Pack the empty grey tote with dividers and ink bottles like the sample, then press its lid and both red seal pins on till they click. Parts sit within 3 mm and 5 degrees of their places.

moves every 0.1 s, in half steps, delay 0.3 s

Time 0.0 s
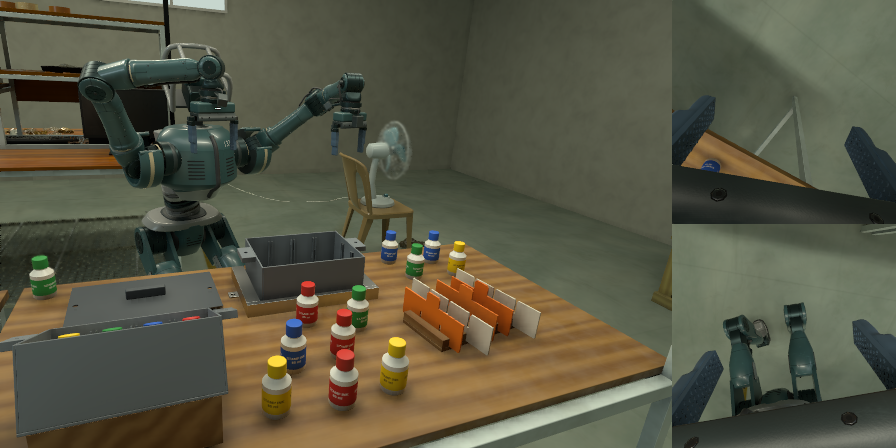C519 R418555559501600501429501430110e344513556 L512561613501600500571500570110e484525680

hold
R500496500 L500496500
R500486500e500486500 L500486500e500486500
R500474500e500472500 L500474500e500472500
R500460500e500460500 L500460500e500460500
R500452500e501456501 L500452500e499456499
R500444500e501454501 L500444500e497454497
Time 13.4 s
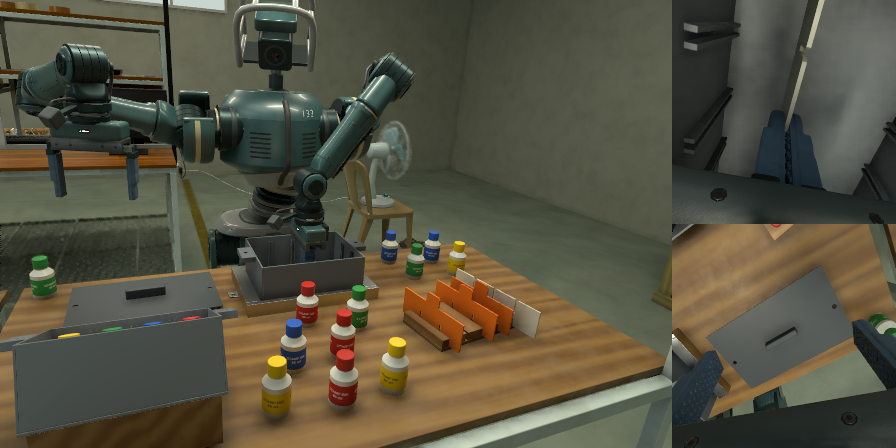C519 R399557439500600500400500491110e347518491 L488612486500600500462500592006e530500511

hold
L500476500
L499450501
L500424500
L506414500500498500500
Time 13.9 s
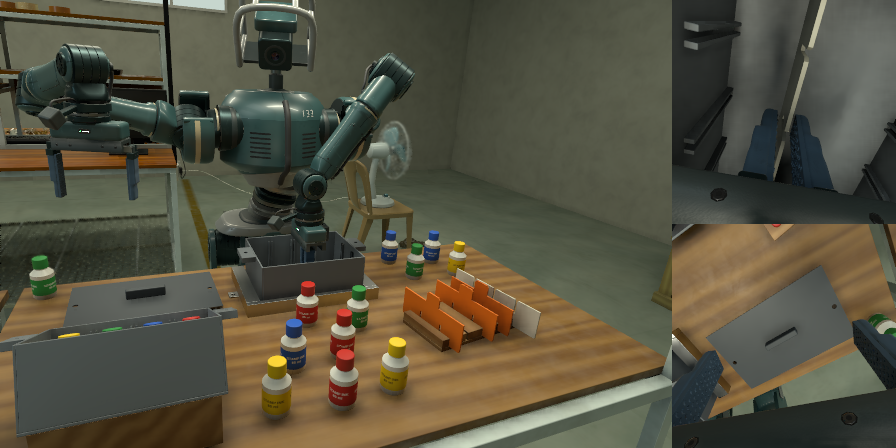C519 R399557439500600500400500491110e347518491 L488612486500600500462500592013e530500511

L534420496500484500500
L567438493500470500503
L598468485500456500500
L615494483500446500500e589520537
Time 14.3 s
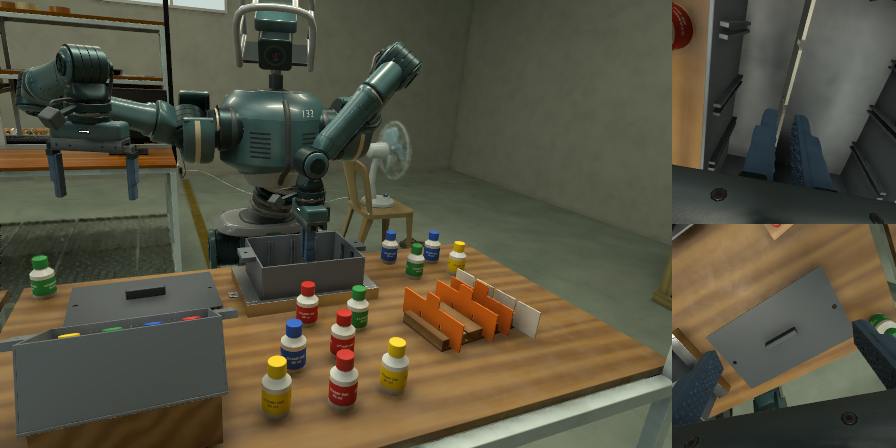C519 R398557439500600500400500491110e347518491 L489598486500600500461500592013e535493517

L624508481500442500500e612552535
L627510481501442499500e614570541
L627508481501442499500e603576546
L625506482501442499503e590578550
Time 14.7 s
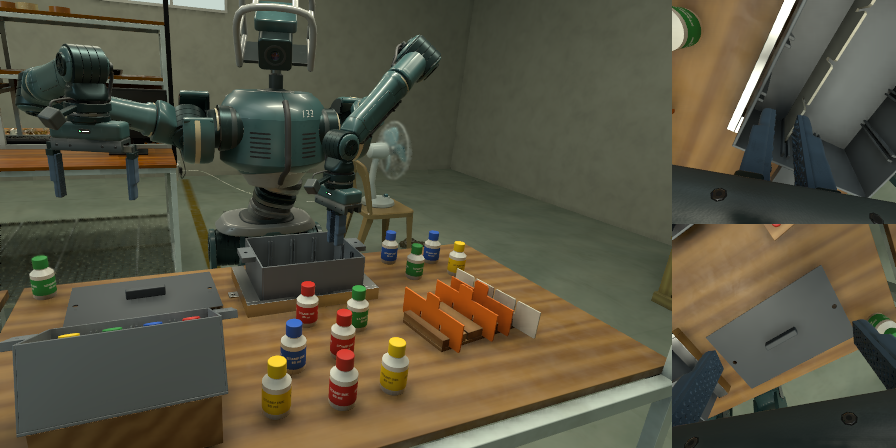C519 R398557439500600500400500491110e347518491 L507590483500600499436501577016e550490526

L627508484500442497500e573572549
L627510484499442499500e551552543
L624508483499442499500e537542537
L622506482500442500503e527536527
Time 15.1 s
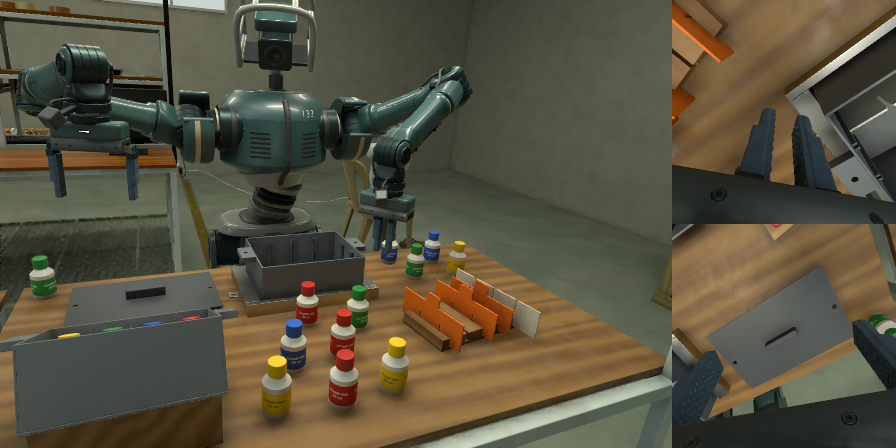C519 R398557439500600500400500491110e347518491 L537592478500600500408500539019e576510538

L622506482501442499500
L622506482501442499500
L618508483499444499500
L611506484499448499500
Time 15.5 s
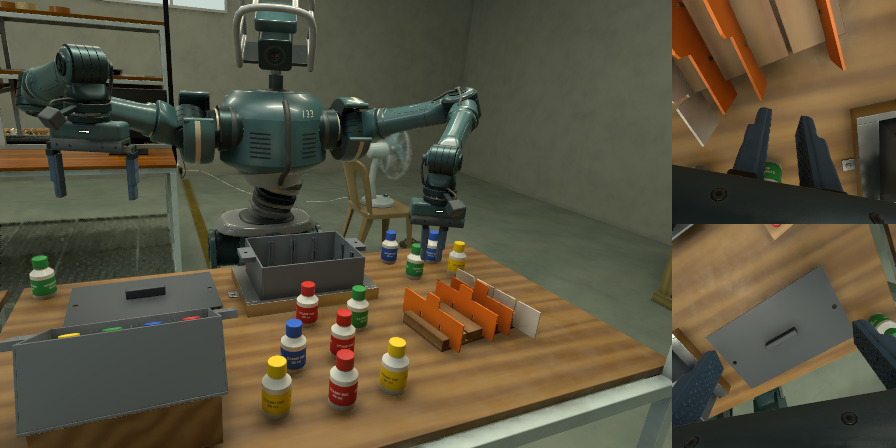C519 R398557439500600500400500491110e347518491 L560593475500600500400500502022e581516544

L588506489500458500500
L561504490500472500503
L530502494499486499500
L509500497
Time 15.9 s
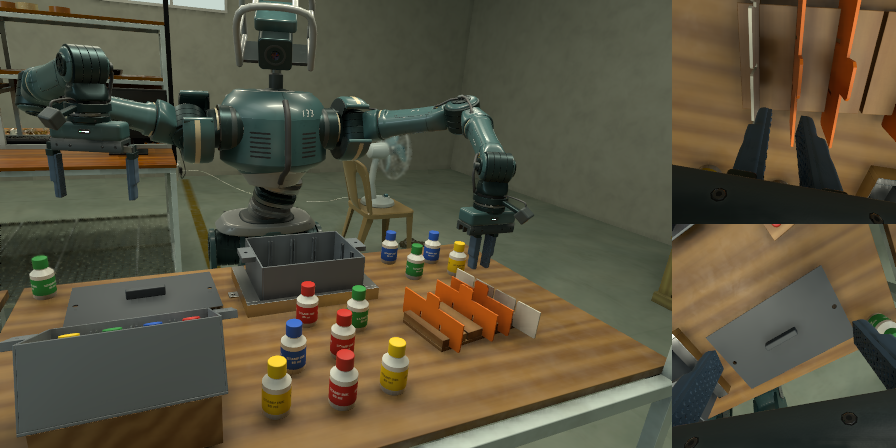C519 R399557439500600500400500491110e347518491 L587595471500600500409500458022e582521543

hold
hold
hold
hold
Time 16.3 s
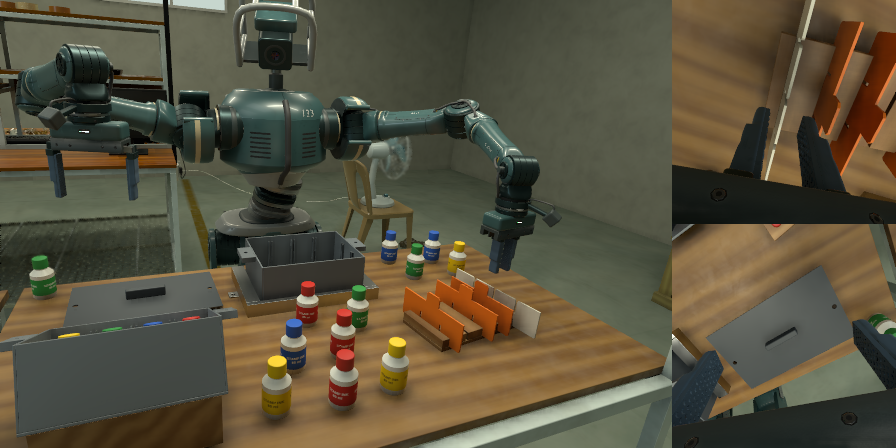C519 R398557439500600500400500491110e347518491 L593595470500600500413500450025e582522542

L499514499
L500530497500500500495
L500550497
L499558499501500499490
L497554500
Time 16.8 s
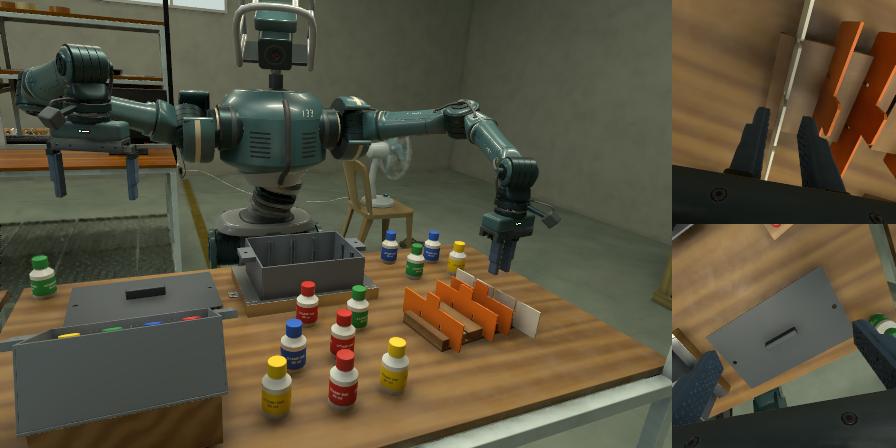C519 R398557439500600500400500491110e347518491 L593598469500600500413500450025e582524542

L499542499
L500526500
L500514500499500501485
hold
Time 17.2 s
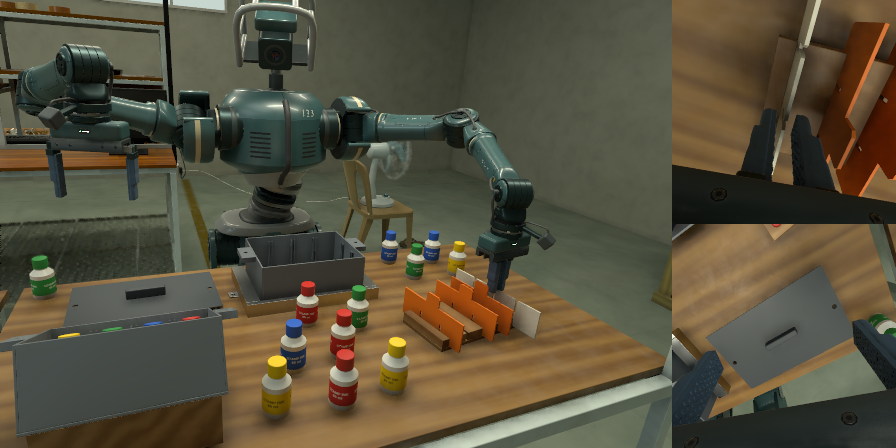C519 R398557439500600500400500491110e347518491 L593609469501600500413501450015e582529539

L500502500500500500500
L500500500
hold
hold
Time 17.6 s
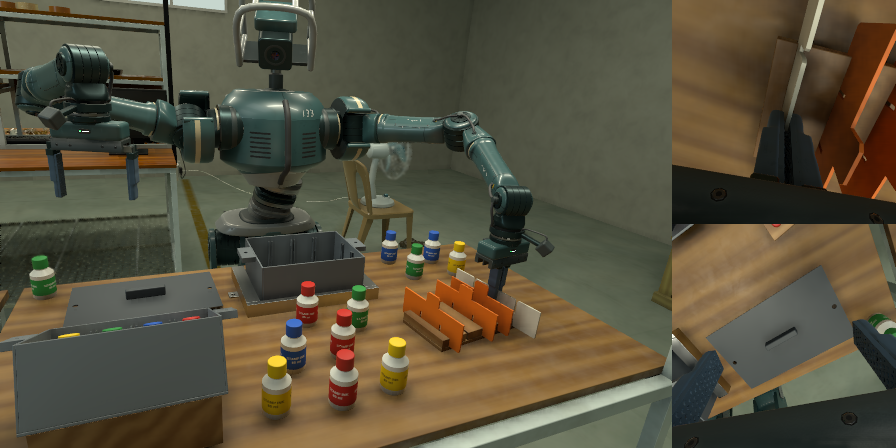C519 R398557439500600500400500491110e347518491 L593611469500600500413500450002e582530539

L500476500
L500450500
L499420499
L497402500500502500500
L489392502500506500500
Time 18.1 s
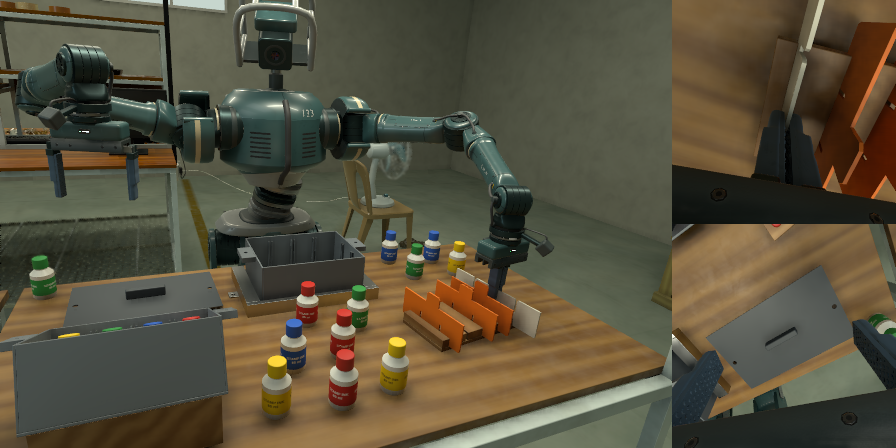C519 R399557439500600500400500491110e347518491 L593609469500600500413500450002e582529539

L473400506501512501500
L437430515501528501500
L403464525500542500500
L384490531500552500500e503478524
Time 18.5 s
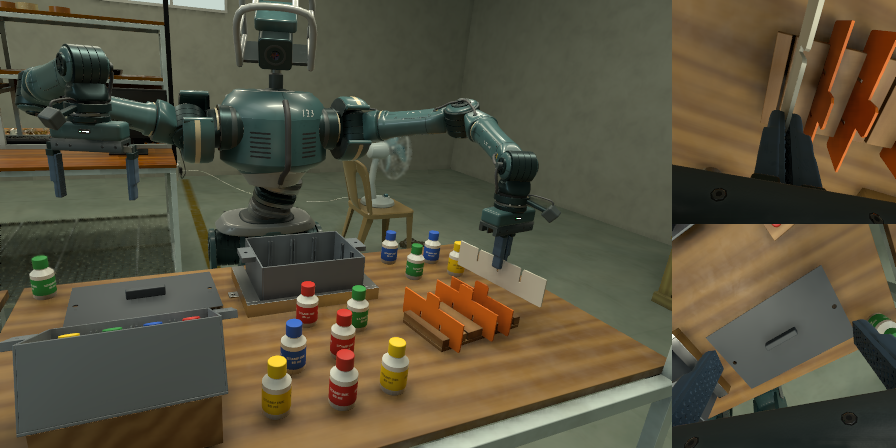C519 R398557439500600500400500491110e347518491 L591587470501600500412501453002e582519544

L380500532501554501500e498480513
L377506532501554501500
L376508531501554501500
L377508532501556501500
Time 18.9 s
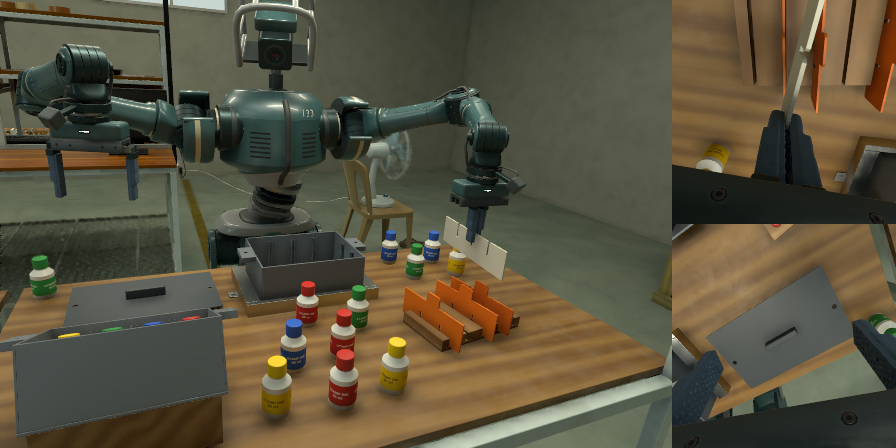C519 R398557439500600500400500491110e347518491 L571580475501600500402501482002e583513549

L376508531500556503500
L376508531499554501500e477484467
L376508531500554500500
L377506532501554501500
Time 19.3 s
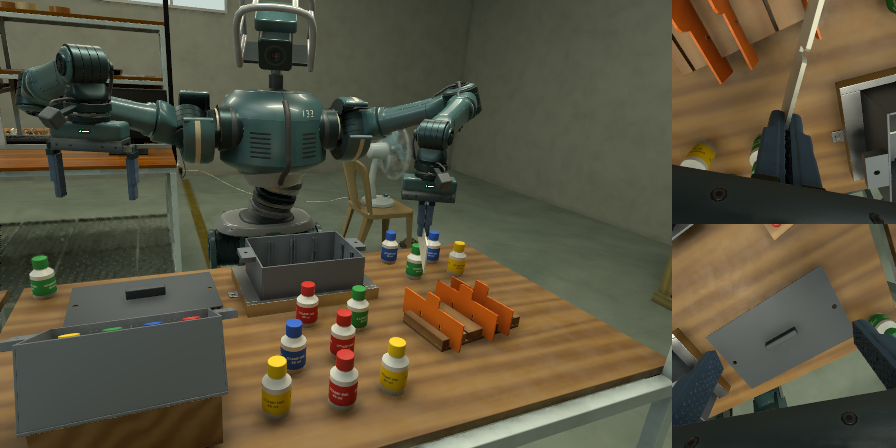C519 R398557439500600500400500491110e347518491 L545582482501600500402501522002e581512546

L377506532501556501500
L377506532500554503500
L377506532500554503500e439488434
L381506531501552501500
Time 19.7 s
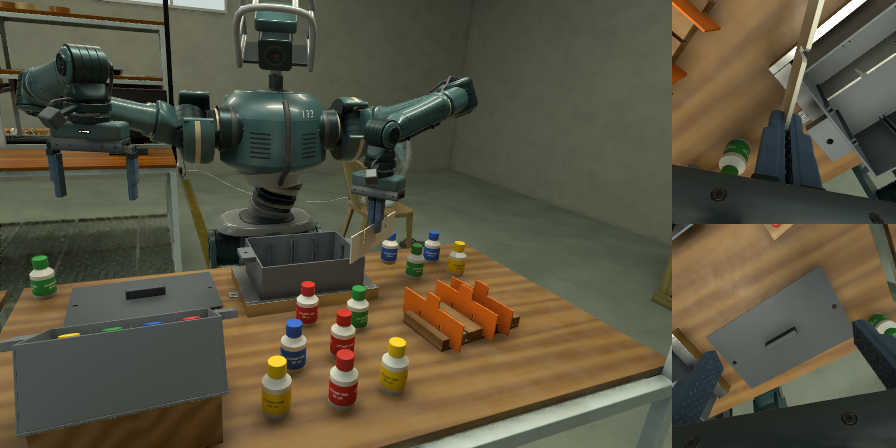C519 R398557439500600500400500491110e347518491 L522583489501600500416501554002e575509538

L389506527500548500500
L411506522500538500500
L439504516500528503500
L467500509500514503500
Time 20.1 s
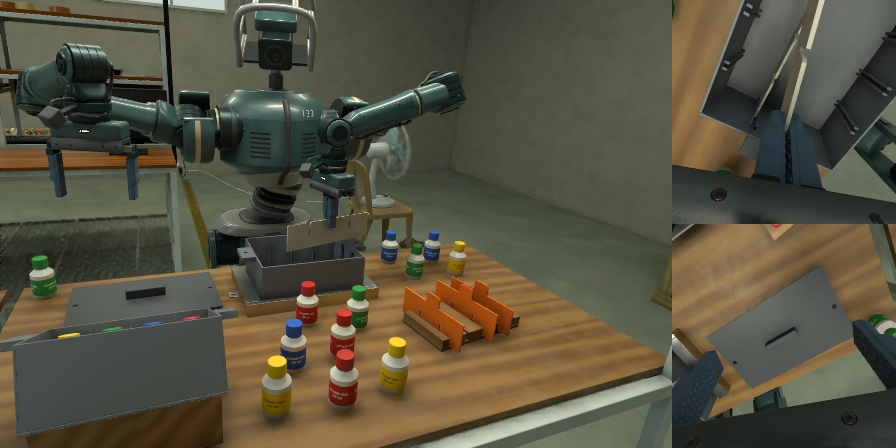C519 R398557439500600500400500491110e347518491 L494585497501600500447500585002e558506521

hold
L500500500500500500500
hold
hold
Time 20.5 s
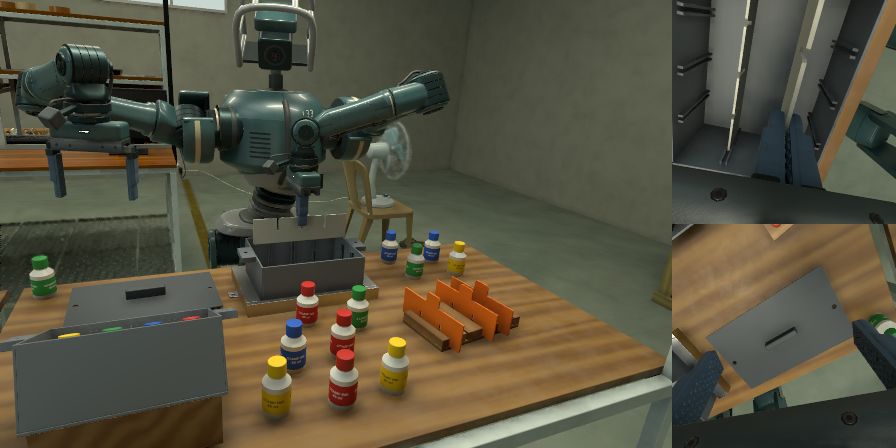C519 R398557439500600500400500491110e347518491 L483585500500600500462500593002e552507517

L500504500
L500510500
L500518500500502500500
L500522500
L500520500500500500500
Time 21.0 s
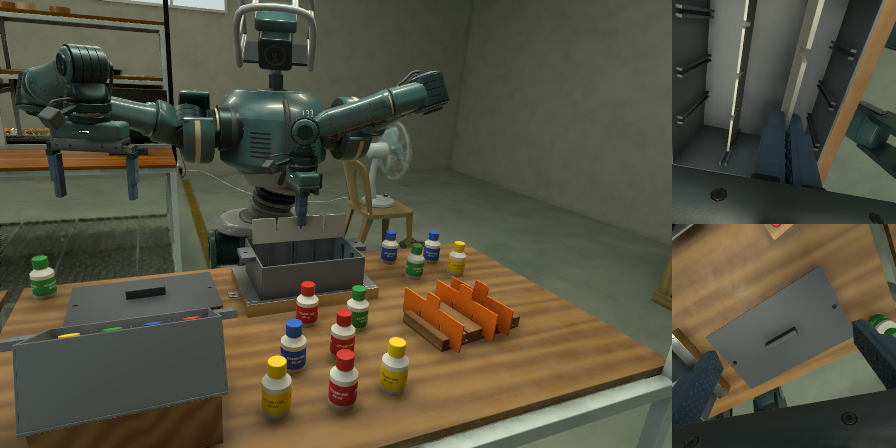C519 R398557439500600500400500491110e347518491 L483586500500600500462500593002e552507517

L500516500
L500510500
hold
hold
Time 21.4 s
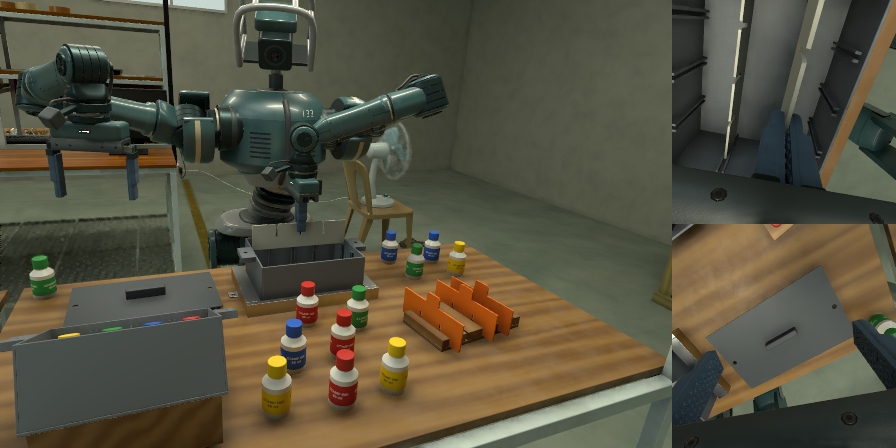C519 R398557439500600500400500491110e347518491 L483590500500600500463500593002e552510515

hold
L500516500
L500534500
L500550500
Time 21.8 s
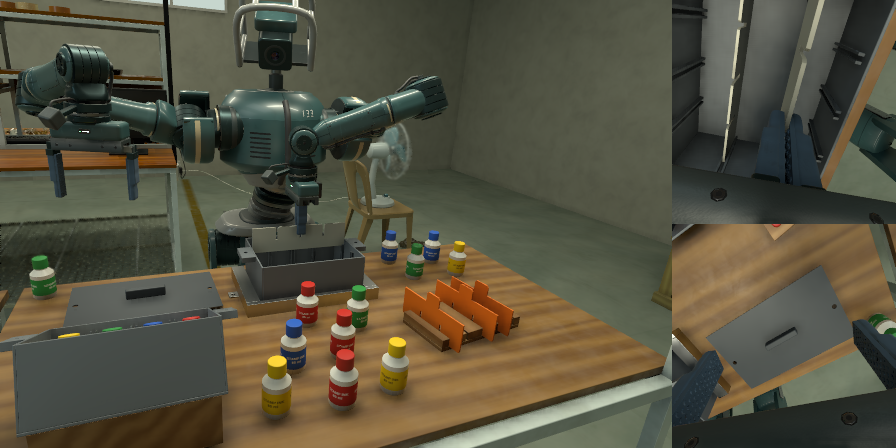C519 R398557439500600500400500491110e347518491 L483591500500600500463500593002e552510515

L500556500e489524485
L500560500
L500558500
L500548500
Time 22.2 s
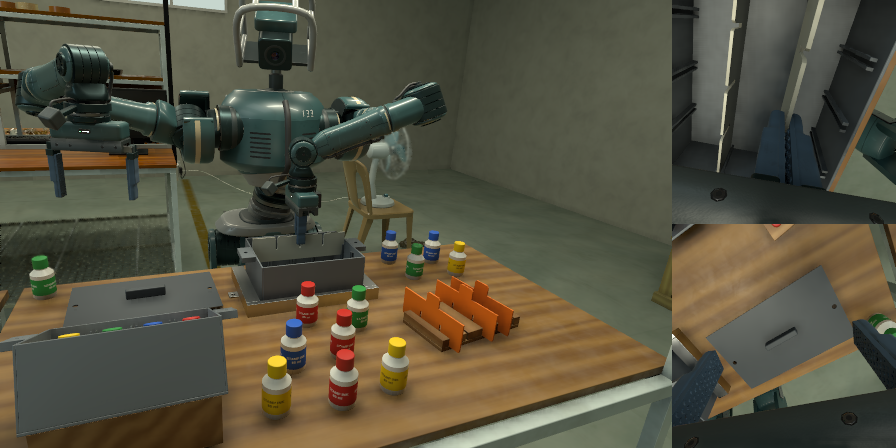C519 R398557439500600500400500491110e347518491 L483599500500600500463500593002e551513513

L500536500
L500522500
L500512500500500500511
hold
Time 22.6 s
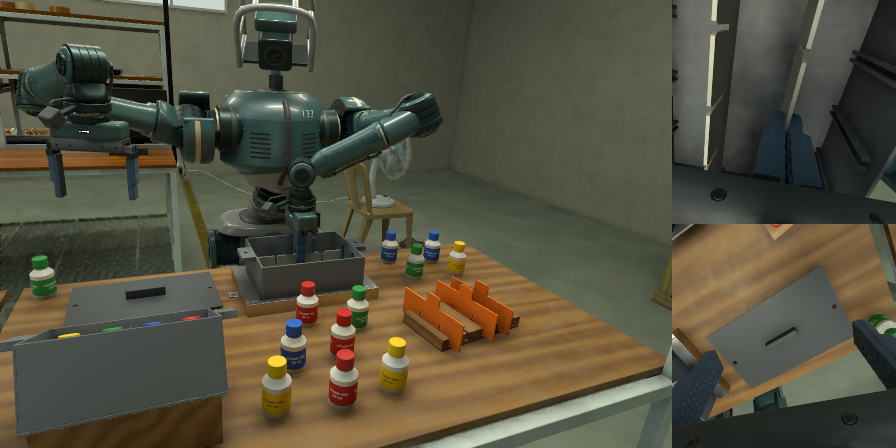C519 R398557439500600500400500491110e347518491 L483611500500600500463500593002e549520510

L500502500
hold
hold
hold
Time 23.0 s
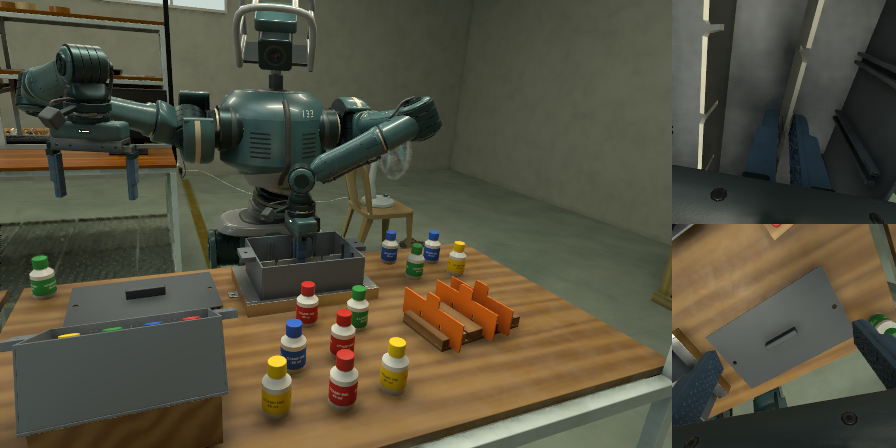C519 R398557439500600500400500491110e347518491 L483612500500600500463500593013e548521509

L500476500
L500452500
L500426500
L504414499500498500500
L525418483500484500500e528452534
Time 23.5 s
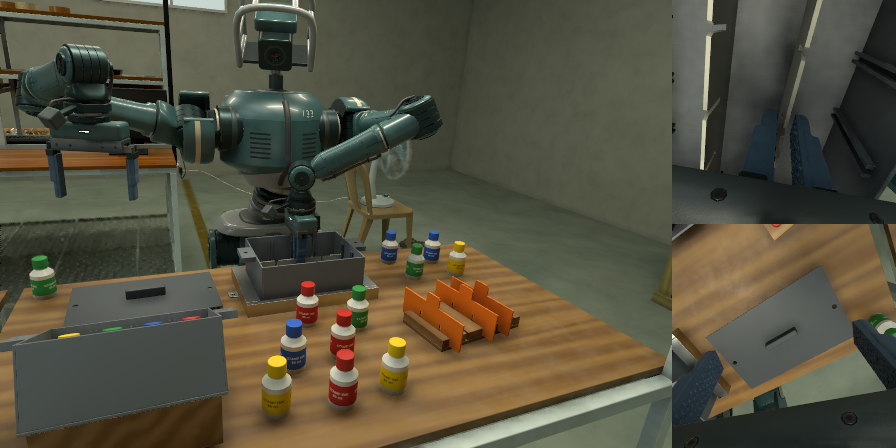C519 R399557439500600500400500491110e347518491 L483607500500600500463500593013e549518510

L551438464500466500503e540464540
L576468443500448500500
L592494434501436499504
L600506429501432499500
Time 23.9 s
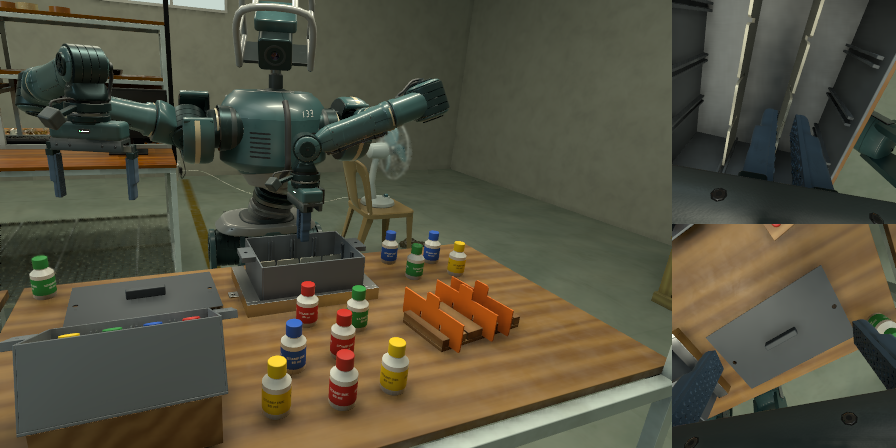C519 R398557439500600500400500491110e347518491 L486593497500600500455500590013e553511515

L600508429500432500500
L600508429500432500500
L600508429499432499503e519510515
L602506427499430499500e511508509
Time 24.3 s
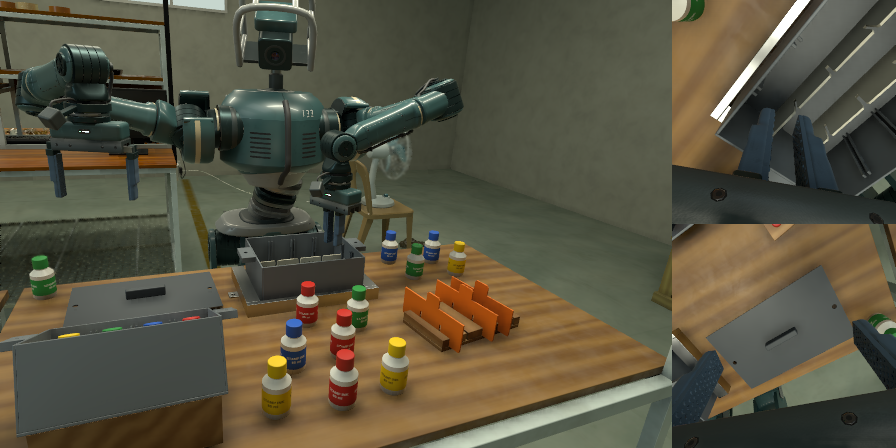C519 R398557439500600500400500491110e347518491 L505591483500600501420500561018e563511522

L602506427499430499500
L600508429501432499500
L598508429501434499503
L592506434499438499500
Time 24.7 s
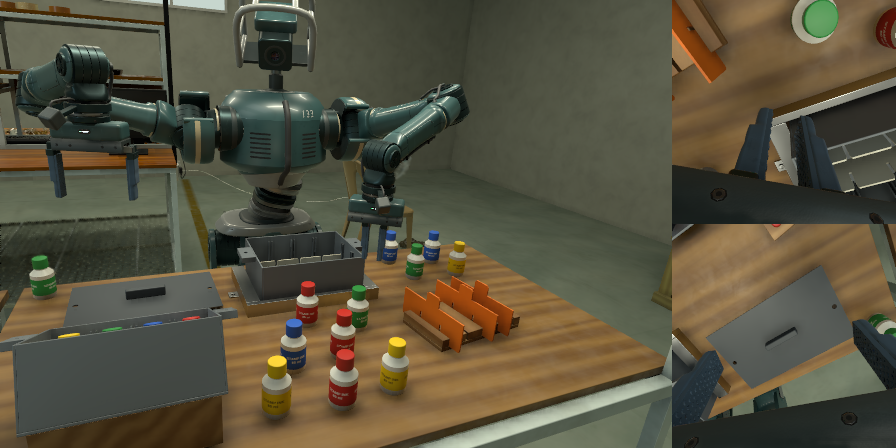C519 R398557439500600500400500491110e347519491 L529592466500600500400500508021e568514526

L581506441499444499500
L563504456499456499500
L539504469499470499500
L519502485
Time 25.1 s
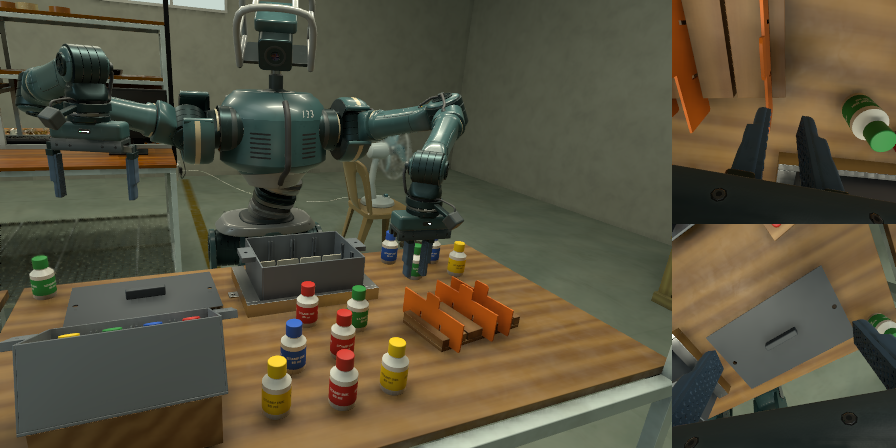C519 R398557439500600500400500491110e347519491 L548594451500600501407500463024e566520522

L506500495500496500500
hold
hold
L499520499
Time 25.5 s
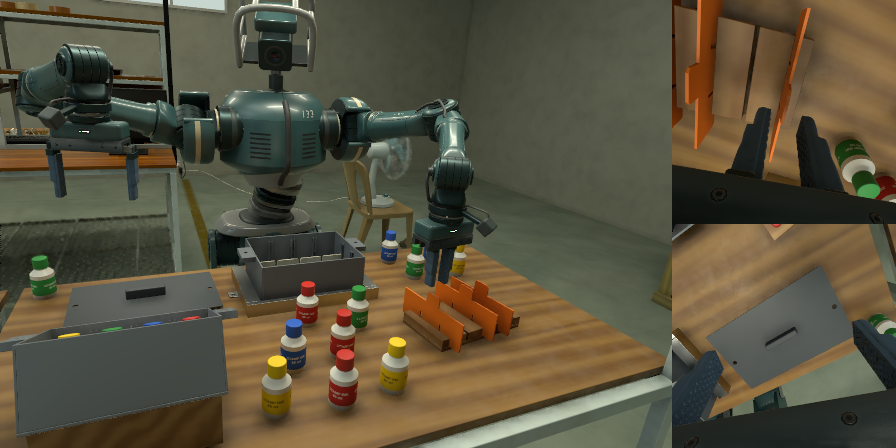C519 R398557439500600500400500491110e347519491 L554594447500600500413500450024e564522520

L499540499499500499491
L497552500
L499548499500502500495
L500534500
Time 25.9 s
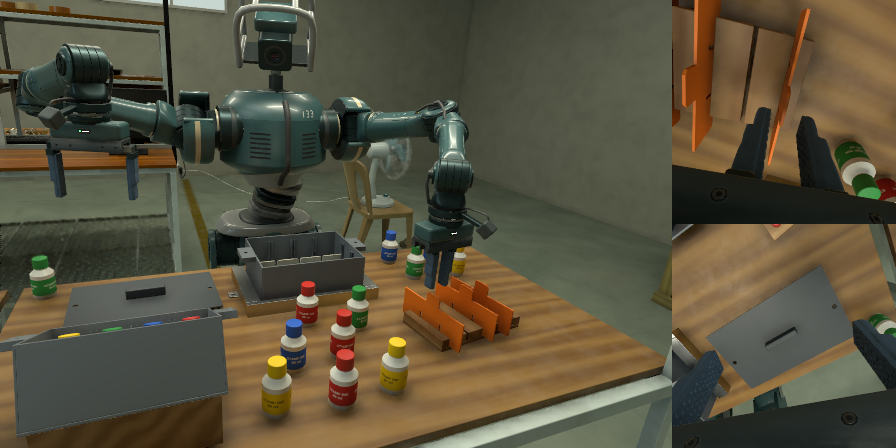C519 R398557439500600500400500491110e347519491 L553598447500600500413500450018e564524519

L500516500500500500487
L500504500
hold
hold
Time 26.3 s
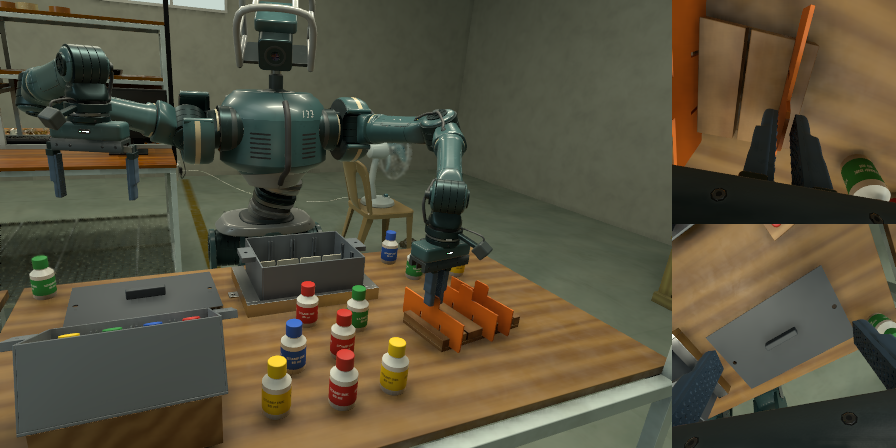C519 R399557439500600500400500491110e347519491 L553605447500600500413500451004e564528518

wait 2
L500476500
L500450500
L500418500e498452507
L499400501
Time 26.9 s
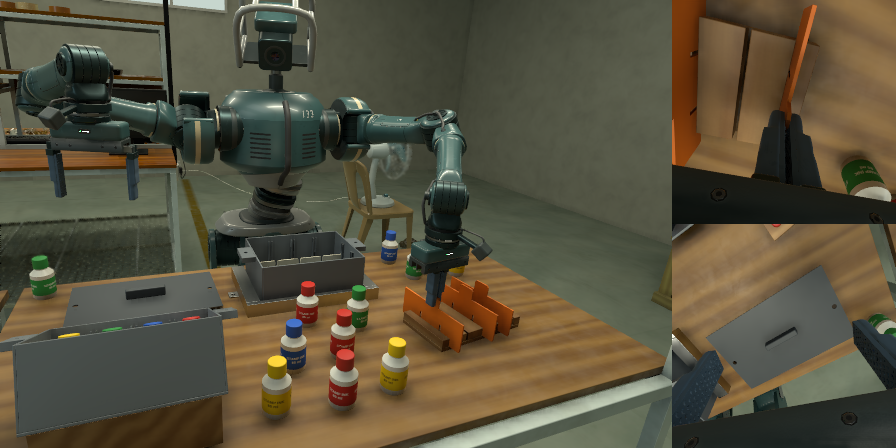C519 R398557439500600500400500491110e347519491 L553605447500600500413500451002e564527518

L488392508
L477402522500502500500
L450432546500504500500
L425468569500506500500
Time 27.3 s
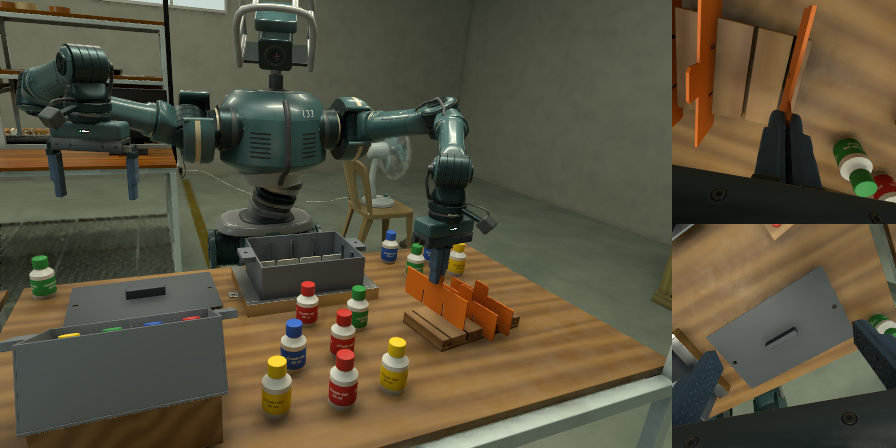C519 R398557439500600500400500491110e347518491 L553587447500600500413500451002e564517521

L411494583500506500500
L406506584501506501500
L403510587501506501500e502470523
L403512587501508501500
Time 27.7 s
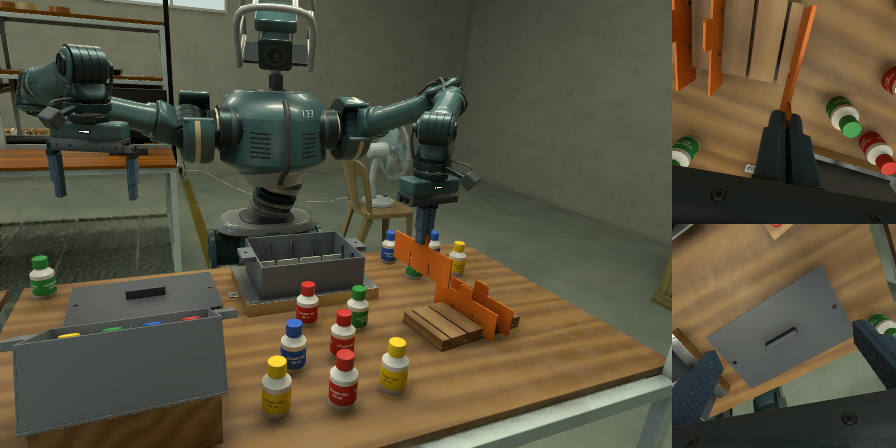C519 R398557439500600500400500491110e347518491 L541575458501600499412500453002e568507529

L403512587500508500500
L405512586500506500500
L406510584501506501500
L412510579501506501500
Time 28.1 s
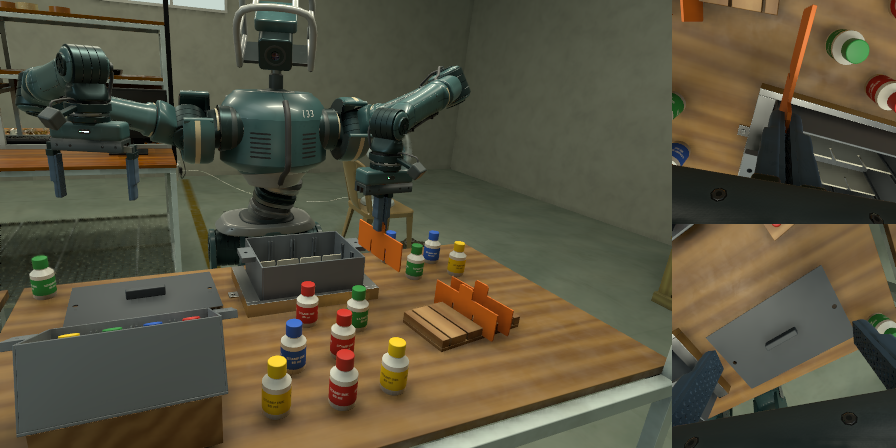C519 R398557439500600500400500491110e347518491 L522577477500600500409500458002e567502533

L430508562501506501500
L450506543
L475504523
L491502508
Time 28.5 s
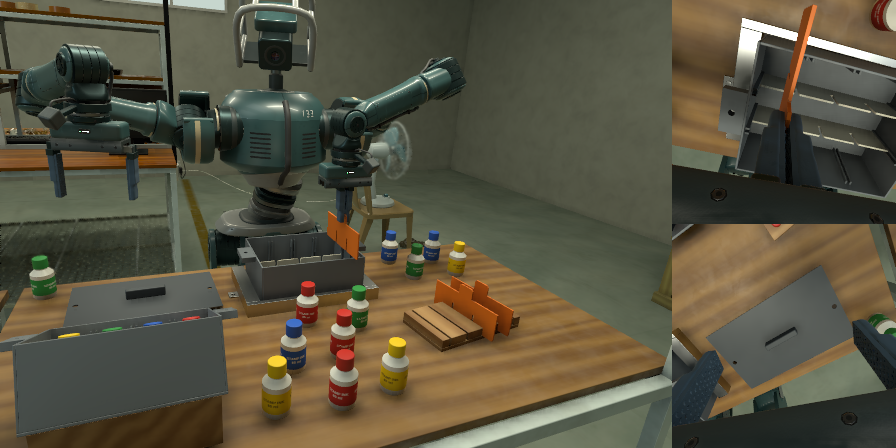C519 R398557439500600500400500491110e347518491 L503579494501600500408501462002e562497531

hold
hold
L501504499
L501510499e496496498
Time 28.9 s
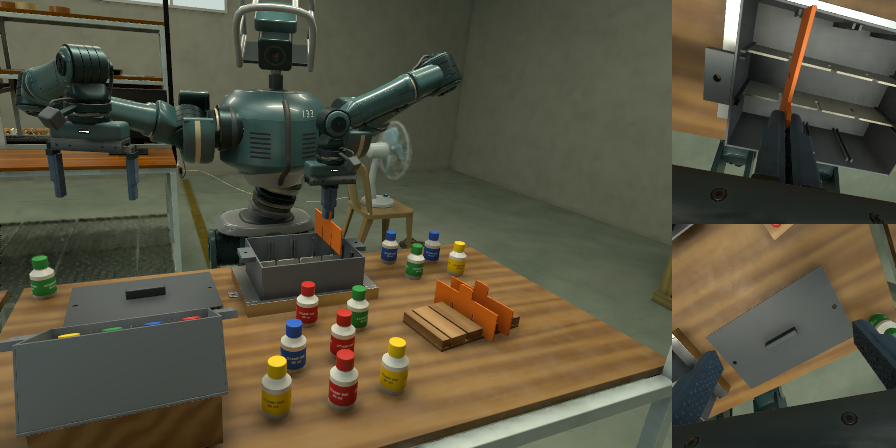C519 R399557439500600500400500491110e347518491 L499580499500600500407500463002e561497530

L499516499e496500496
L499520499e496504493
L500522500e497508491
L500518500
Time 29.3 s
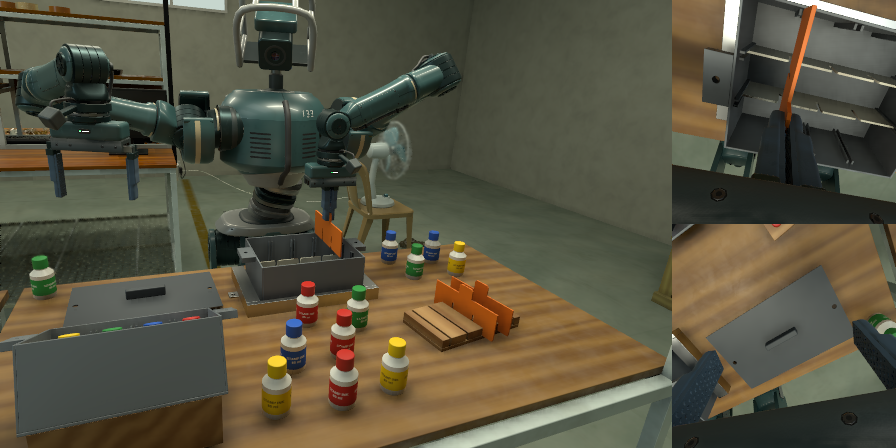C519 R399557439500600500400500491110e347518491 L499582498500600500407500463002e560497530

L500510500
hold
hold
L500516500
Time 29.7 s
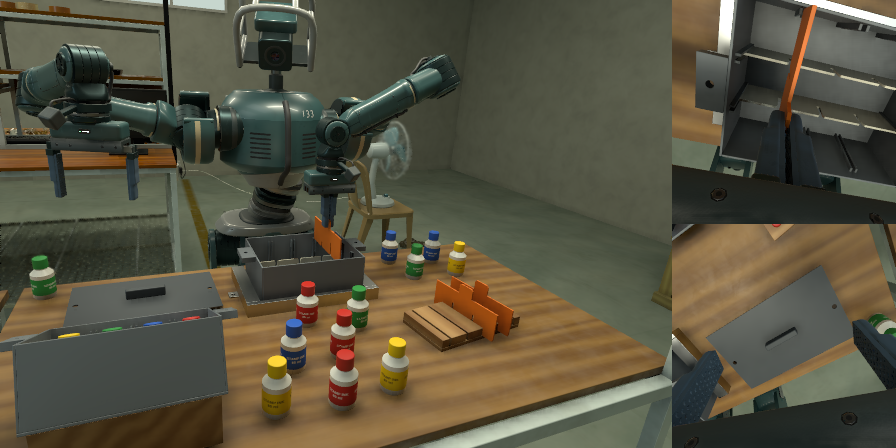C519 R398557439500600500400500491110e347519491 L499586498500600501407500463002e560498528

L500534500
L500550500
L500556500499500501500
L500560500
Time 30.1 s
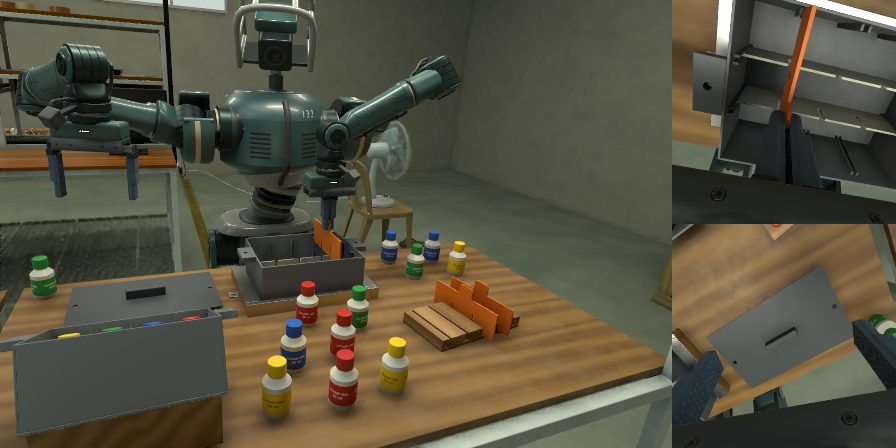C519 R398557439500600500400500491110e347519491 L499589499500600501407500462002e560500527

L500558500
L500548500
L500538500
L500522500
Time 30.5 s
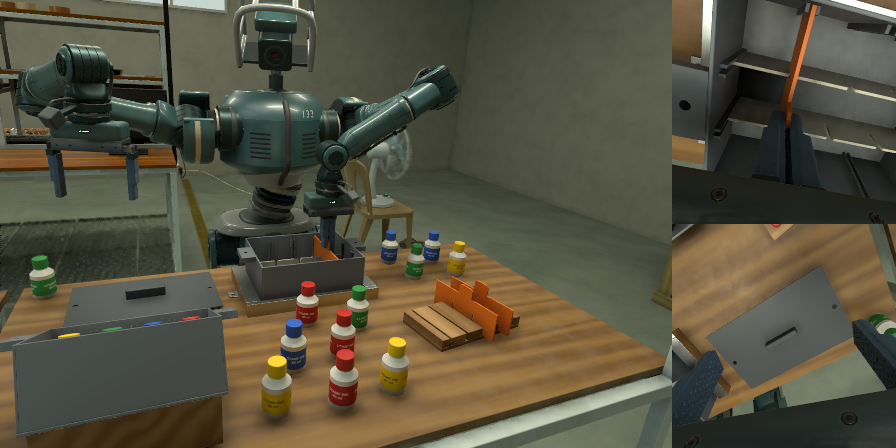C519 R399557439500600500400500491110e347519491 L499600499499600500407499463002e559504523

L500510500499500499511
hold
L500502500
hold
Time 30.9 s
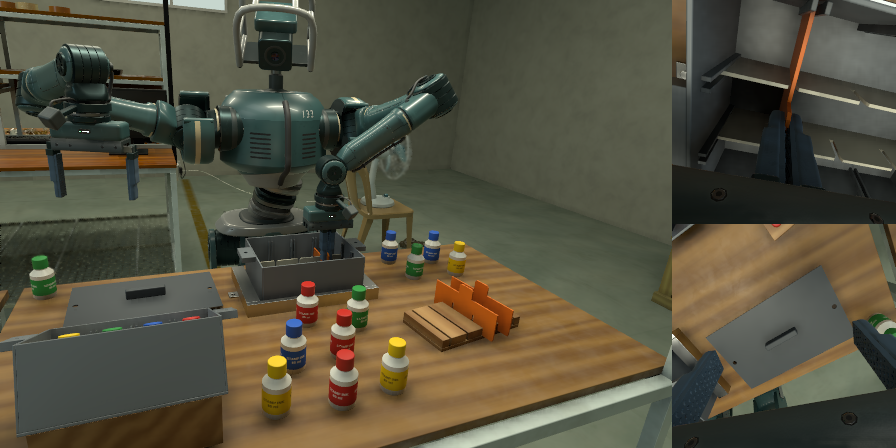C519 R399557439500600500400500491110e347519491 L499606498499600500407499463002e558509519

hold
hold
L500478500
L501452499
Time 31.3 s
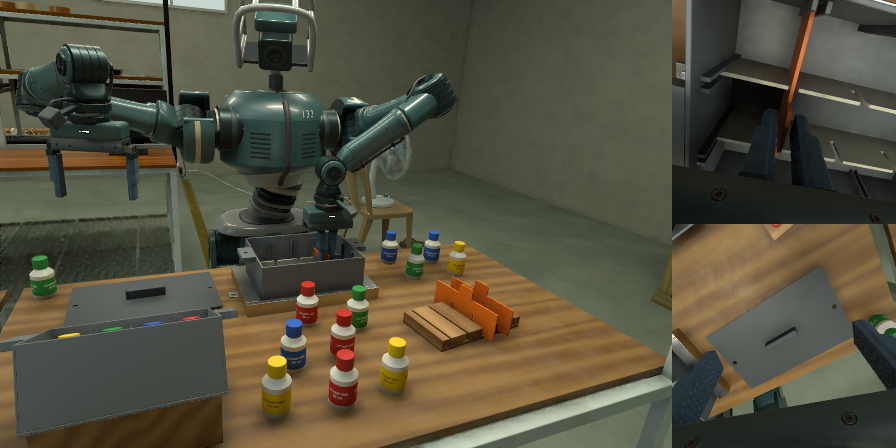C519 R398557439500600500400500491110e347519491 L499607499500600500407500462013e557509519

L509428495
L523420490501498501503e522460545
L556444472e536480548
L587476455500496500500
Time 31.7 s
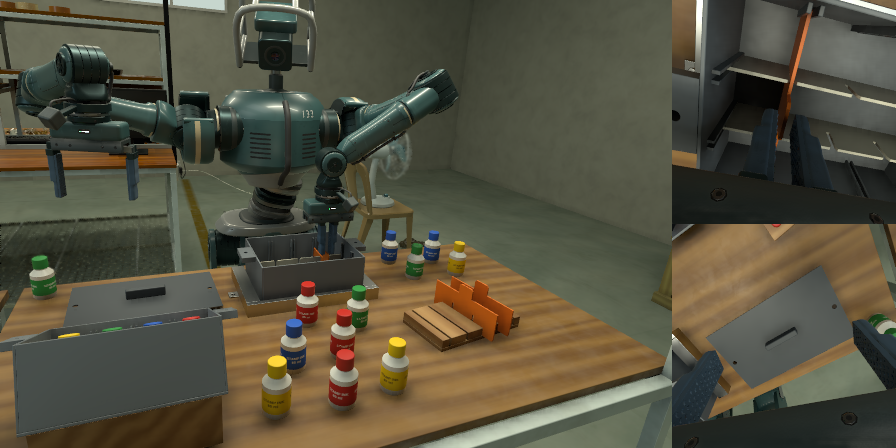C519 R398557439500600500400500491110e347519491 L499598498500600499407500463013e559504523

L605500446501494499500
L611506443501494499503
L611508443501494499500
L610506445500494500500
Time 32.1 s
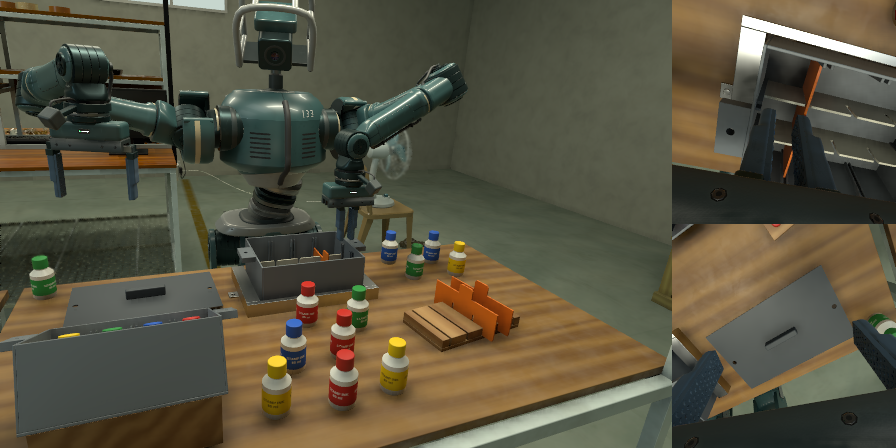C519 R398557439500600500400500491110e347518491 L512590491499600499408499460016e566502531

L610508445500494500500
L608508443500494500503
L610508442499494499500
L608506443499494499500
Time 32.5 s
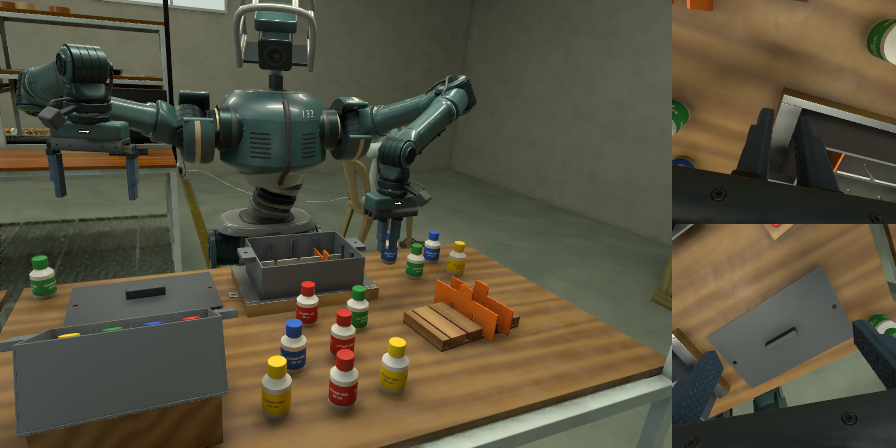C519 R399557439500600500400500491110e347518491 L538592477499600500410499456019e575510537

L604506444499494499500e495522480
L595506447500496500500
L577506459500496500500
L553504472499498499503
